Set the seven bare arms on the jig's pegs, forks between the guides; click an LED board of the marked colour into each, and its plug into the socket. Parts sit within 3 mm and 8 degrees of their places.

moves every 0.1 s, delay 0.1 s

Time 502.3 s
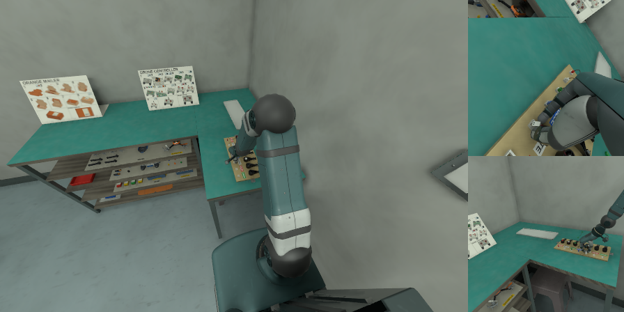C549 R501679396512599501460504592000t515536624i516557626m507543574e521551324 E486549

R500500500t501500500i501495500
Rt500502499i500498499
Rt501506498i501495498m500500499
Rt501511497i501492497m500500497
Rt501510497i501492497
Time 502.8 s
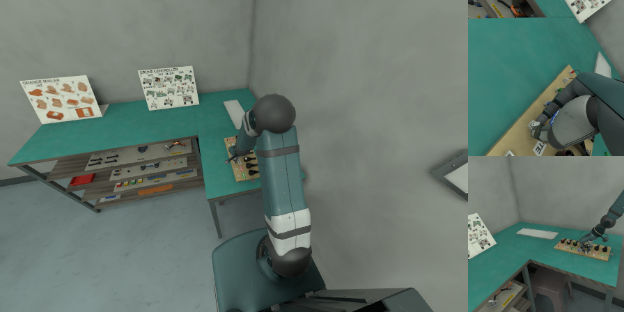C549 R501679396512599501460504592000t515537624i516555625m507544573e521551324 E486549

Ri501491497m500500497
Rm500500497
Rm500500497
Rm500500497
hold
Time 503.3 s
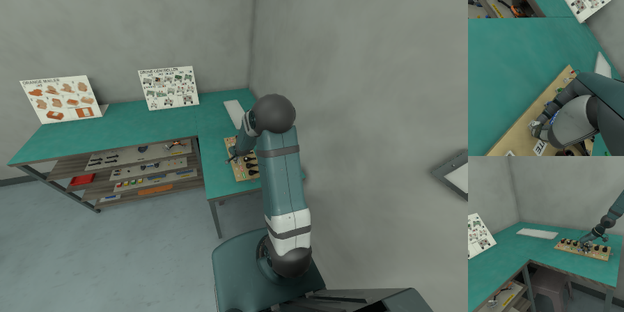C549 R501679396512599501460504592000t515538624i516555625m507544567e521551324 E486549

Rm500500497
hold
R501497501501501501500
R504495501501503502500m500501497
R507497500501508505500
R509500500502512508500
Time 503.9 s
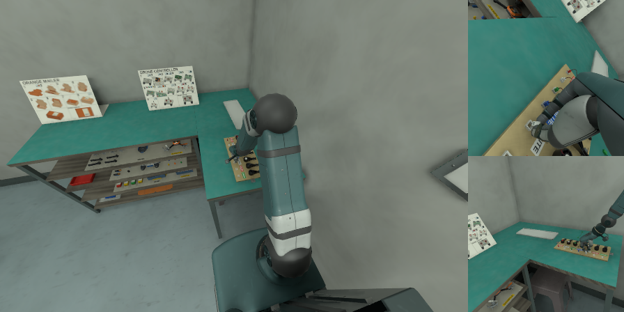C549 R502677397510599502463502593000t515538624i516555625m507544564e522551323 E486549

R508504500502510506500
R504506500501505503500
R502505500500502501500
hold
hold
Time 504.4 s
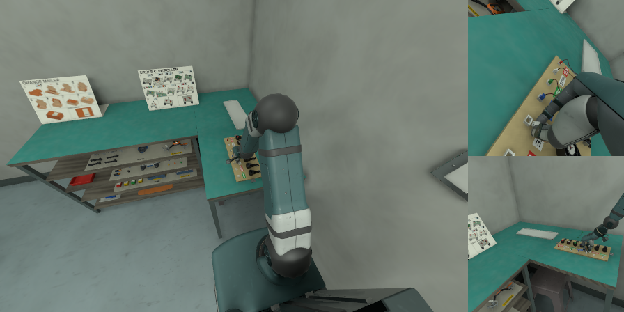C549 R504679397502600503475498597000t515538624i516555625m507545563e523551324 E486549

hold
R500500499503502502500
R500500498505504504500
R499500498505504505500
R498500499504504505500
R498500499503503504500
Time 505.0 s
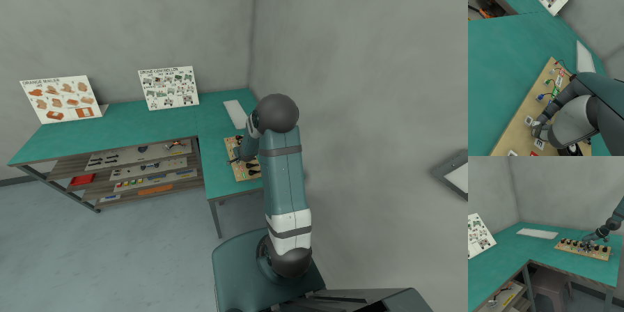C549 R503679396498600508479492597000t515538624i516555625m507545563e523551324 E486549

R498500499502502502500
R498500499501501501500
R497500499
R497499499500500500500
R497499499
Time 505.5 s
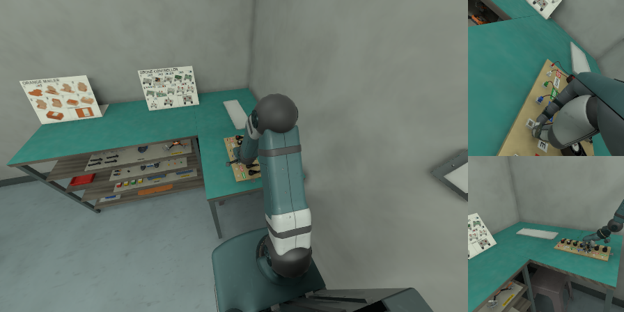C549 R502679396494599511483488598000t514538624i516555626m507545563e523551324 E486549

R497500499500500500500
R497500499
R497499499500500501500
R497499499
R497500499
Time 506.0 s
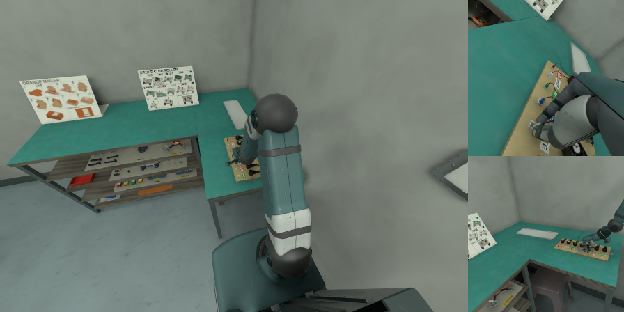C549 R501679396493599511483488598000t514538624i516555626m507545563e522551324 E486549

hold
hold
hold
R500500500
R501499501
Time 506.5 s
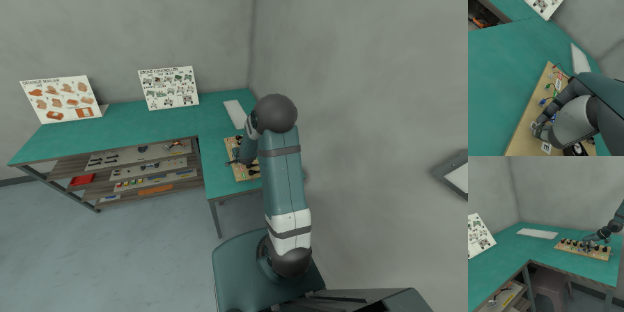C549 R501679396493599511483488598000t514538624i516555626m507545563e522551324 E486549

R501498501
R500496500
R499496499
R497498499
R497499500
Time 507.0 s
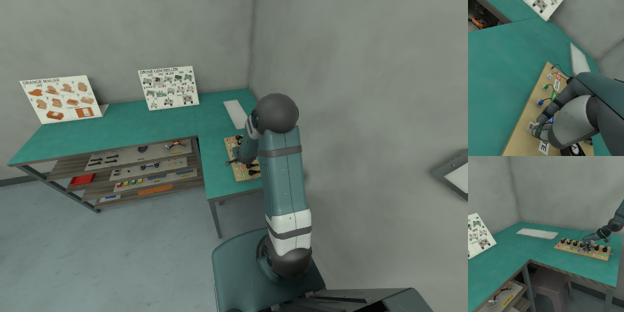C549 R501677396493599511483488598000t515538624i516555626m507545563e523551323 E486549

R497500500
R498500499
hold
hold
hold
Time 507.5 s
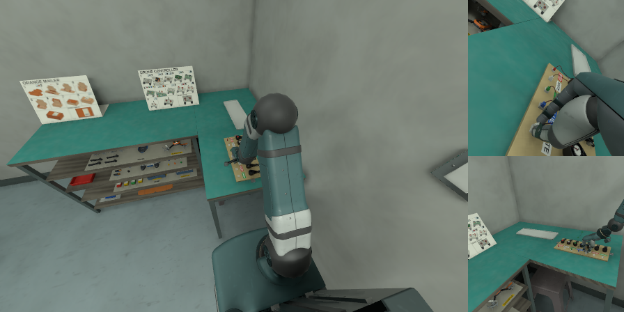C549 R500677395492599511483488598000t515538624i516555626m507545563e522551323 E486549

R501500501498501500500
R502500501497501500500
R502501501
R501502500
R500502500
R500502500
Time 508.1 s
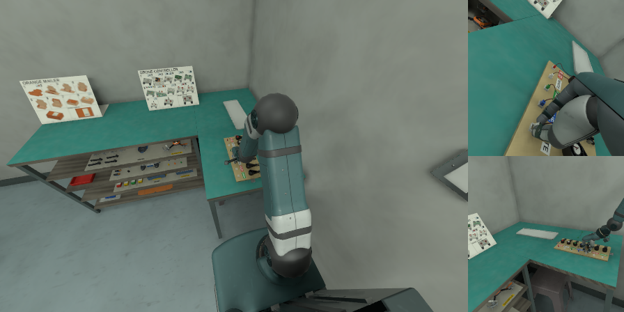C549 R501678395493599509484490598000t515538624i516555626m507545563e522551323 E486549

R500502500
hold
R499501500
hold
R499501500
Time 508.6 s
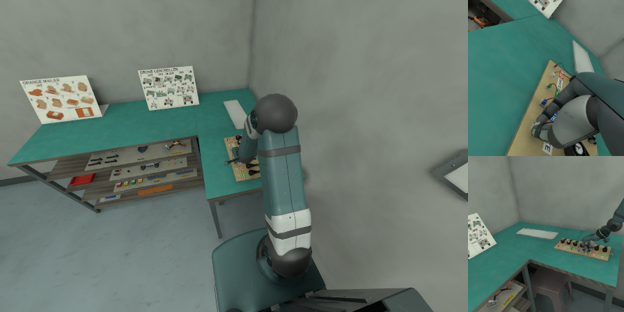C549 R500679395493599509483490598000t515538624i516555626m507545563e522551324 E486549

hold
R499500500
hold
hold
R500501500
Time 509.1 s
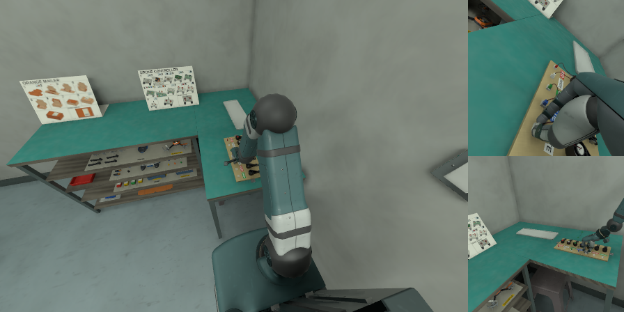C549 R500679395492599509483490598000t514538624i516555626m507545563e522551324 E486549

hold
R500501500
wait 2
Rt501504499i501495499
Rt500499500i500499500
Rt500498500i500502500
Rt500496500i499504500
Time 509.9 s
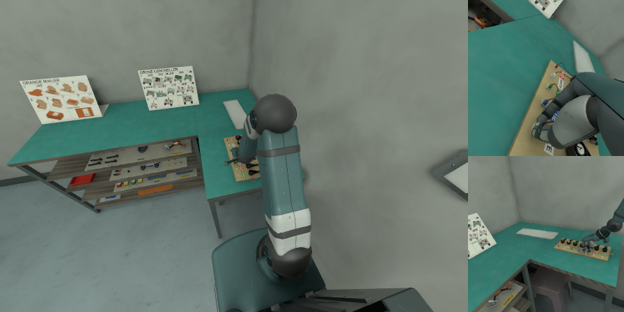C549 R500679395492599509483490598000t514536624i516556626m507545563e522551324 E486549

hold
hold
Ri500502500m500499503
Rm500500504
Rm500497506
Rt501499500m499499507
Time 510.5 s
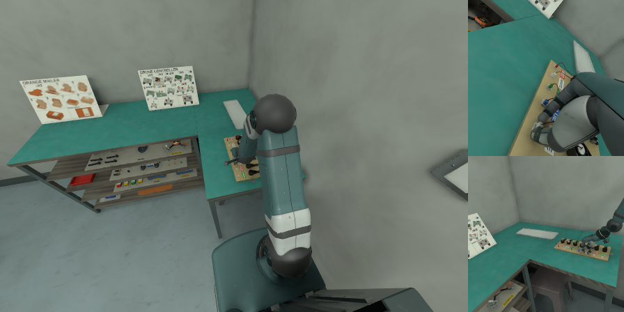C549 R500679395492599509483490598003t514534624i516560626m507544565e522552324 E486549

Rm499500504
R500499500m500501504
hold
Rm500500502
R500498500499500499500m500500502
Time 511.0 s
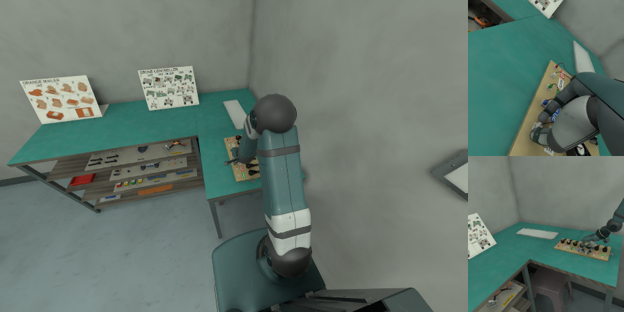C549 R500679395492599509483490598004t515533624i516561626m507543573e522551324 E486549

R500496500498499498500
R500494501498498498500
R500494501498498498500
R500496500498498498500
R500498500
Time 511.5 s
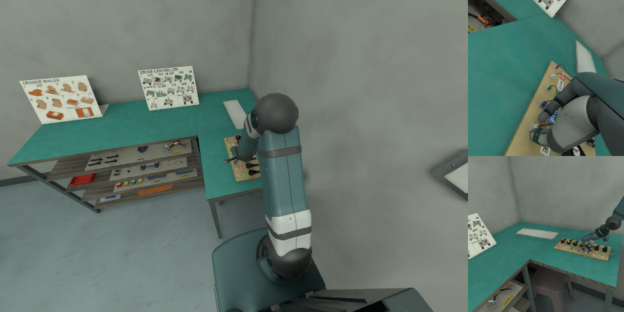C549 R500677395495600506481493598004t515533624i516561626m507543574e522550323 E486549

hold
hold
hold
Rt500504500i501493499
R501500500
hold
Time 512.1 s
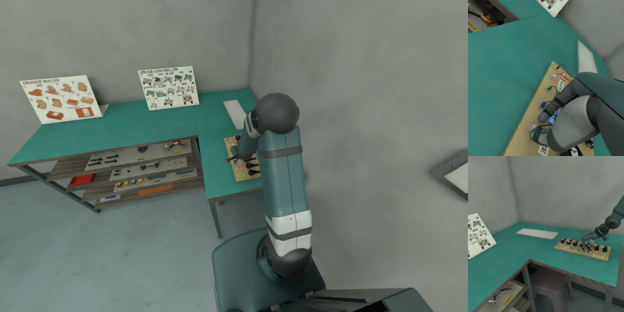C549 R500676395496600505480495598000t515535624i516556625m507543574e522550322 E486549

Rt500504500i500496500
Ri500497500
Rt500504500i500496500
Rt500504500i501496499
Rt500504500i501496499
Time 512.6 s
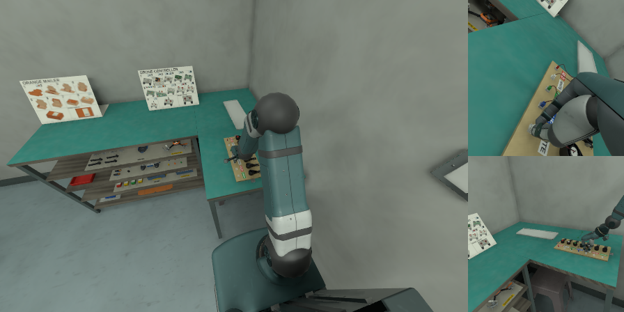C549 R500676395496600505480495598000t515539624i517551626m507543574e522550322 E486549

Rt500505500i501496499
Rt499506500
hold
Rt500507499i500497499
Rt502521491i503479491m500500498
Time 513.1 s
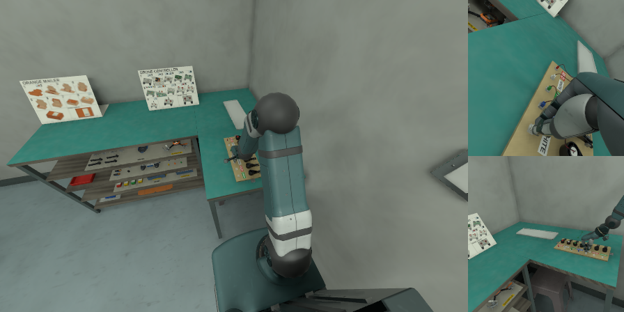C549 R500676396496600505480495598000t515542626i517552626m507543574e523550322 E486549

Rt505539479i508463477m500500497
Rt507549470i510455467m500500497
Rm500500497
Rt513543473i509464470m500500497
R500501501t513535477i505479481m500500497
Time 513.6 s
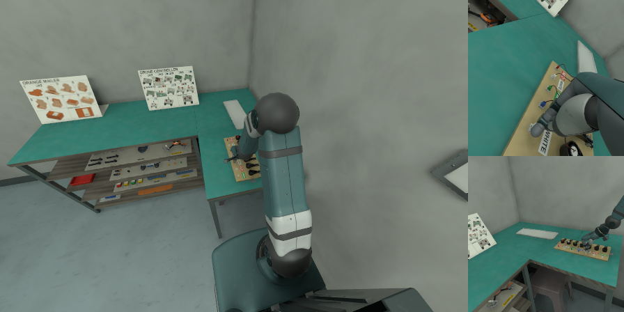C549 R500676395496600505480495598000t508556620i521526613m506546570e522550322 E486549

R499503501t513532479i503487489m500500498
R499505501i503488490m500500498
R500506501i503487488m500500498
R500506500t512529481i504484485
R500503500t511527482m500499499
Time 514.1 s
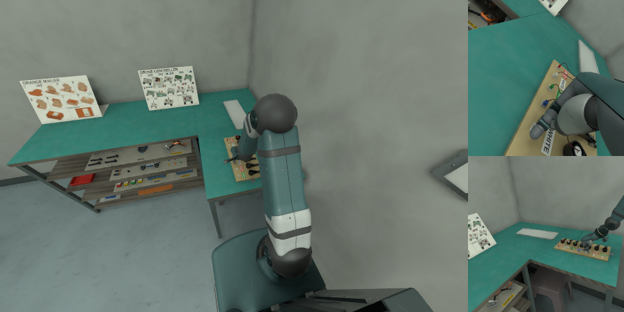C549 R500679396496600505480495598000t509561618i521526613m506551569e522551324 E486549

Ri503486487
Rt512527482
Ri503487488
Rt511526483
hold
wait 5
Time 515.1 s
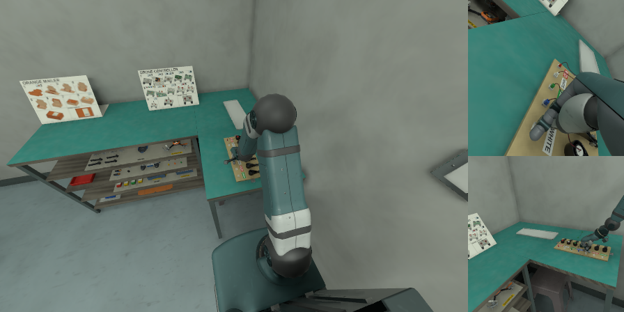C549 R500679396496600505480495598000t509562617i522525612m506552569e522551324 E486549

R500497500
R500494500
hold
hold
hold
hold
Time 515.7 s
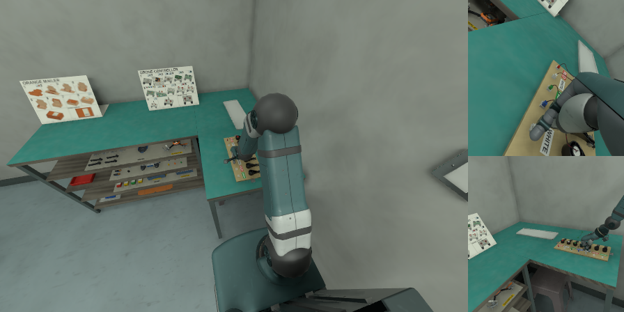C549 R500678396496600505480495598000t509562617i522525612m506552569e522550323 E486549

Rt509524484i503489491m500498500
Rt507508495i500502501m500496502
Rt503484504i495525511m500494505
Rt505472506i494533511m501492505
Rt502474506m500495505
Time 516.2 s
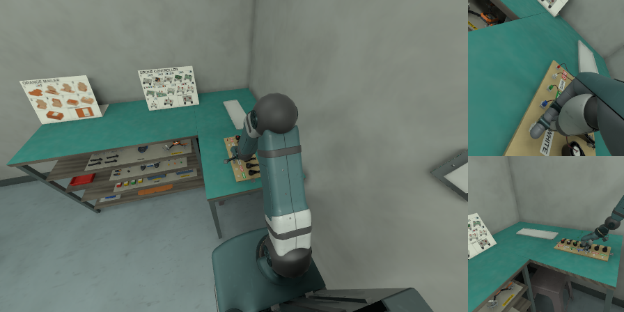C549 R500678396496600505480495598000t509553619i519538618m506547573e522550323 E486549

Rt502477505i496527507m500497501
Ri497520506
Rt506491502i498513503
R500500501i499504501
R500497500
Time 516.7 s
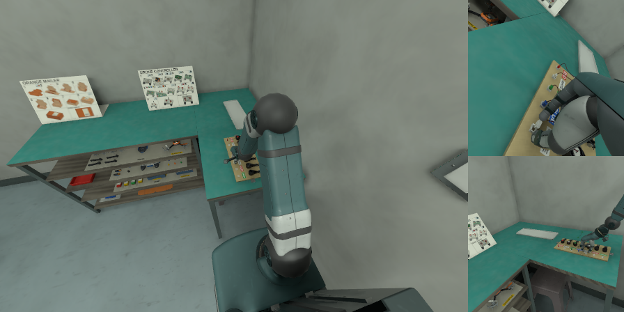C549 R500678396496600505480495598009t514530624i515564625m506544575e522550323 E486549

R500496500
R500497500
R500498500
hold
hold
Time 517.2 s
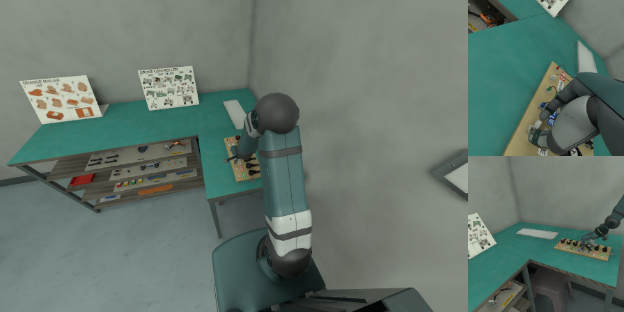C549 R500676396496600505480495598009t515530624i515565626m506544574e522550322 E486549

hold
hold
hold
R500496496
R500491492
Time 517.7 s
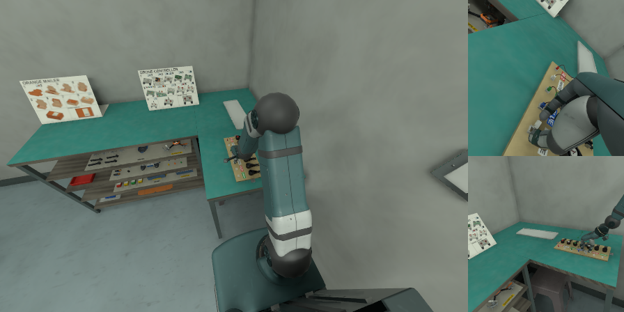C549 R500676396496600505480495598009t515530624i515565626m506544574e522550322 E486549

R499486493500499500500
R498484497
R498489499
hold
hold
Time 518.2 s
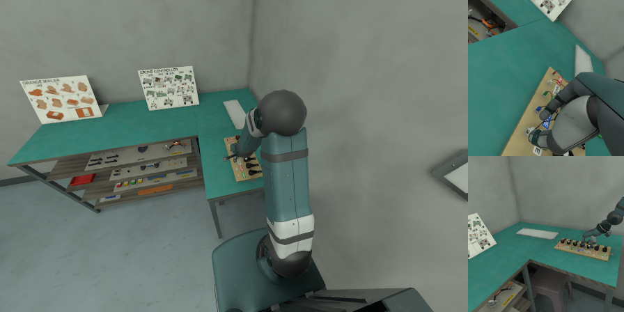C549 R499670393496600505479495598009t515530624i515565626m506544574e523546317 E486549

hold
R499505502500493494500t500501500i500498500
R499511504500486489500
R499514505501483486500
R499514505501483487500
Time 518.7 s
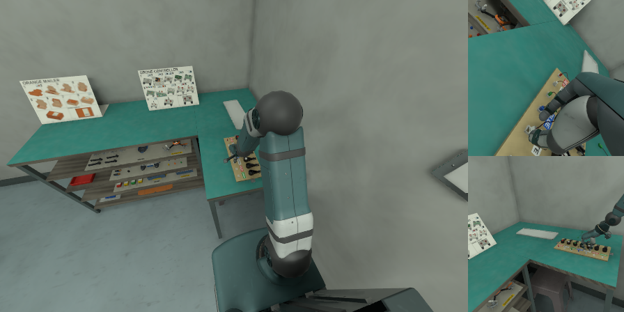C549 R500673394506600505466497594008t515530624i515563626m506544574e523547318 E486549

R501512504501487490500
R502510503500492494500
R502506502500496497500
hold
hold
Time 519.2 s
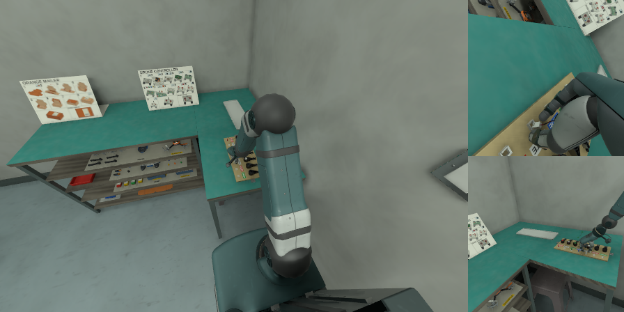C549 R501678396518598508450502587007t515530624i515563626m506544574e521551323 E486549

hold
Rt500505500i501494500
R500499500
Ri501494500
Rt500505500i501494500
Rt500504500i501494500
Rt500503500i500496500
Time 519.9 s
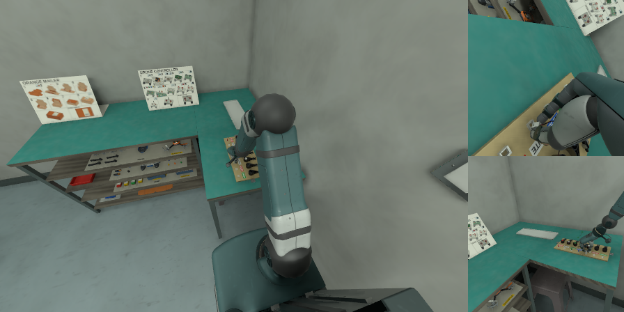C549 R501678396518598508450502587000t515536625i516556626m506544574e521551323 E486549

Rt500503499i500494498m500500499
Rt501507497i501491496m500500497
Rt501509496i502490495
Rt501512496i502490496m500500497
Rm500500497
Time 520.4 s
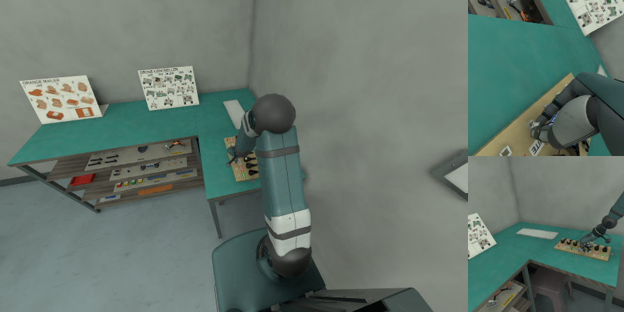C549 R501678396518598508450502587000t515536624i517554625m506544572e521551323 E486549

Rt501510497m500500497
Rm500500497
hold
Ri502489496m501500497
hold
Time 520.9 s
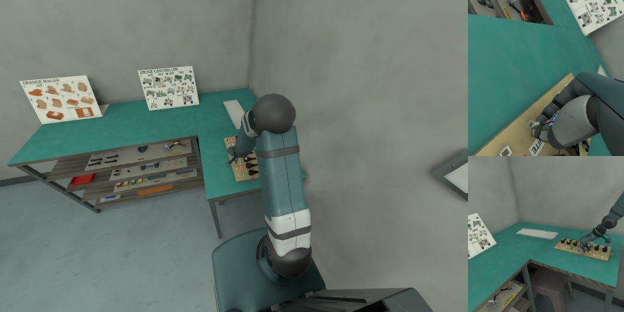C549 R501678396518598508450502587000t515537624i517555626m506544567e521551323 E486549

Rm500500497
R500499500500502502500
R501498500500506505500m500501497
R502498500500511508500
R503498499500516512500
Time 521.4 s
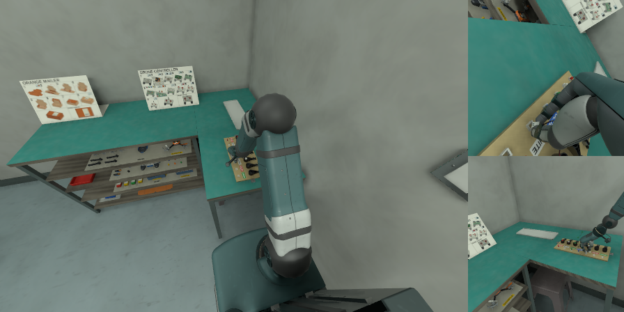C549 R501677396512599507458499591000t515537624i517554626m507545563e522550323 E486549

R503499499501518514500
R503500499501517513500
R503501500500512509500
hold
R500500500500501501500
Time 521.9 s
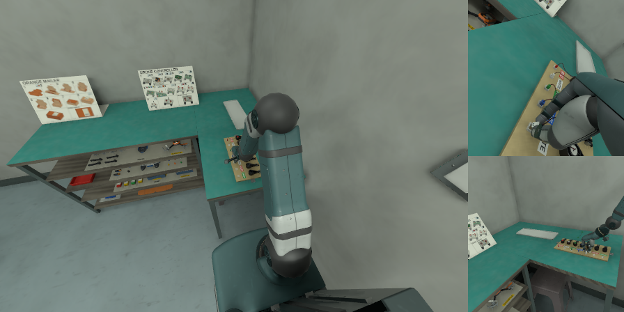C549 R501677396495600506481493598000t515537624i517554626m507545563e523550323 E486549

hold
hold
R503500500500502501500
R505501501501504502500
R506502502501504503500
R506503502501504503500
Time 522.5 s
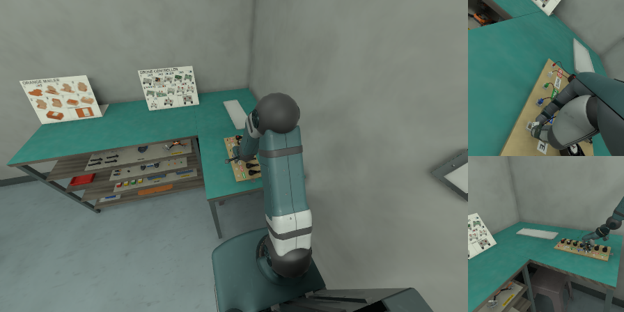C549 R502677396493599507485492599000t515537624i517554626m507545563e523551323 E486549

R505503501t502510497
R503503500500501500500
R502503500
R500502500t500510497
R499501500
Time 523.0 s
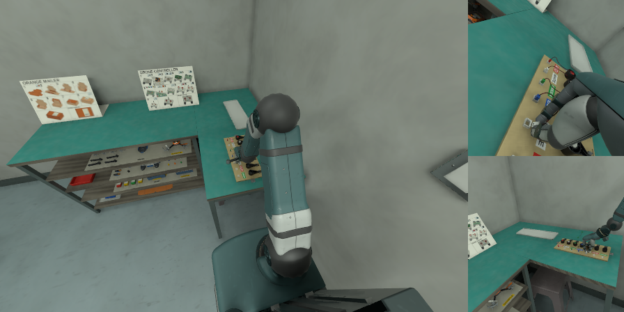C549 R504679396491599508488491599000t516537624i517554626m507545563e524551325 E486549

R498500500500500501500
R497500500
R497500499
R497499499
R497499499
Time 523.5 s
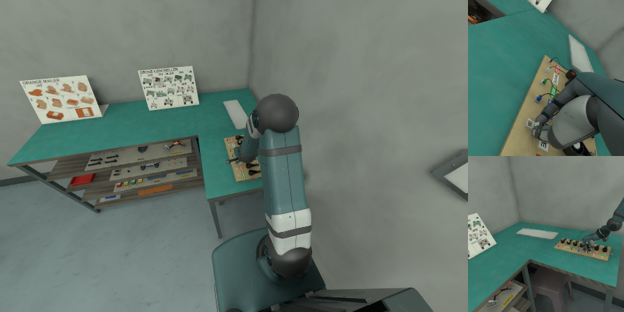C549 R503679396491599508489491599000t514537624i517555626m507545563e523552325 E486549

R497499499500500501500
R497500499
R497500499
hold
R499499500
